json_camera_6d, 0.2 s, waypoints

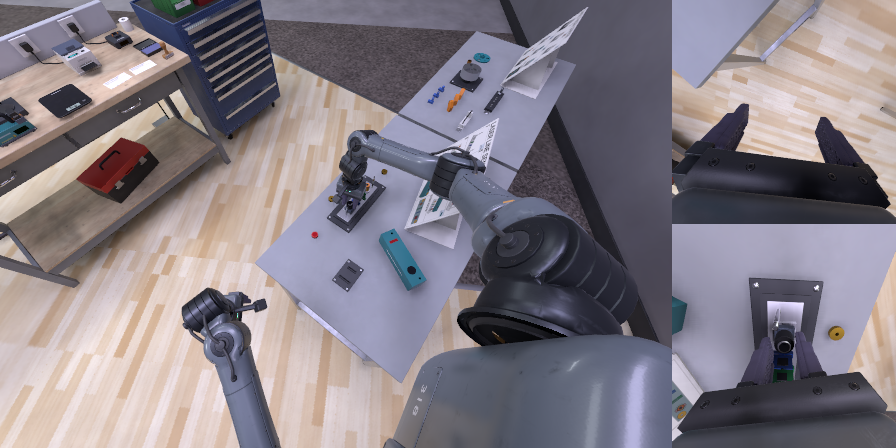R 54 -80 980, 0 48 88, -91 -36 20, 33. L -256 266 708, 3 44 90, 5 90 -44, 94. Base. Camera 896, 0 -47 -88
{"right": {"position": [0.054, -0.080, 0.980], "rotation": [-0.409, 0.803, -0.434, -0.912, -0.359, 0.196], "gripper": 0.033}, "left": {"position": [-0.256, 0.266, 0.708], "rotation": [0.998, -0.058, -0.007, 0.049, 0.895, -0.443], "gripper": 0.094}, "base": [0.000, 0.000, 0.000]}

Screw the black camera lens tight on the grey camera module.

{"right": {"position": [0.054, -0.084, 0.973], "rotation": [-0.029, 0.883, -0.468, -1.000, -0.025, 0.015], "gripper": 0.033}, "left": {"position": [-0.256, 0.265, 0.708], "rotation": [0.998, -0.058, -0.007, 0.049, 0.895, -0.443], "gripper": 0.094}, "base": [0.000, 0.000, 0.000]}
